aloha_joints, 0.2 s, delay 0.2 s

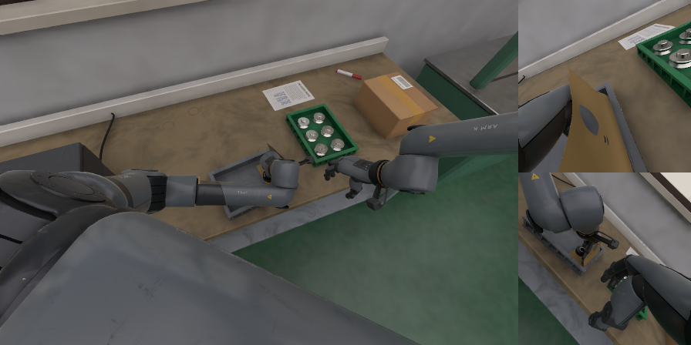R joints 106 45 -135 101 -123 -3 -127, 484 -66 968, 0 1 -100, 52 85 1, 60, tips 17 8 124, 27 85 125, 6 85 125, -16 85 121. L joints 23 31 -65 90 -4 -83 130, 532 145 843, 20 -11 -97, -55 -84 -1, 53, tips 17 0 124, 28 -97 126, 6 -44 73, -13 -41 65. Torso joints 806. Camera 112 27 1544, 47 21 -86, 41 -91 0
[0.400, 0.544, -1.132, 1.564, -0.072, -1.448, 2.265, 0.56, 0.017, 0.000, 0.124, 0.028, -0.097, 0.126, 0.006, -0.044, 0.073, -0.013, -0.041, 0.065, 1.853, 0.777, -2.361, 1.761, -2.152, -0.048, -2.218, 0.63, 0.017, 0.008, 0.124, 0.027, 0.085, 0.125, 0.006, 0.085, 0.125, -0.016, 0.085, 0.121, 0.806]

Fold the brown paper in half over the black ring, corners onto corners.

[0.316, 0.629, -1.124, 1.663, -0.109, -1.439, 2.280, 0.56, 0.017, 0.000, 0.124, 0.028, -0.100, 0.125, 0.006, -0.044, 0.074, -0.013, -0.041, 0.065, 1.854, 0.775, -2.362, 1.760, -2.151, -0.048, -2.217, 0.63, 0.017, 0.008, 0.124, 0.027, 0.085, 0.125, 0.006, 0.085, 0.125, -0.016, 0.085, 0.121, 0.806]
